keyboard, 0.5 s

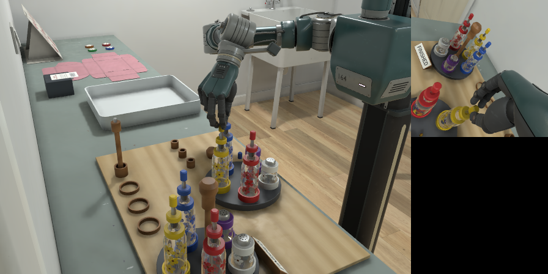R 42 392 825, 0 100 0, -49 0 -87, 11, tips 14 33 125, 25 57 126, 6 60 125, -10 42 56, -22 41 51. Base. Camera 621, 0 47 88, 100 0 0

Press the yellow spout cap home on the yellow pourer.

> a2 r8 s1 z6 thumb 1 -1 0 index -1 4 0 middle 0 3 0 ring 1 -1 6 little 0 -2 5
